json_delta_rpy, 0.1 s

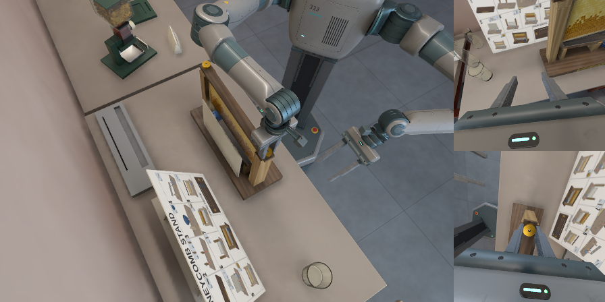R 669 -18 338, 0 0 -100, 84 -54 0, 31. L 599 195 238, 54 -44 -72, -67 -74 -4, 66. Base. Camera 1086 12 1178, -39 -16 -91, -40 91 1

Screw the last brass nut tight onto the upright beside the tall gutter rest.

{"right": {"position": {"x": 0.3, "y": -0.1, "z": -0.2}, "rotation": {"roll": -0.1, "pitch": -0.4, "yaw": -12.0}, "grip": 0.18}}
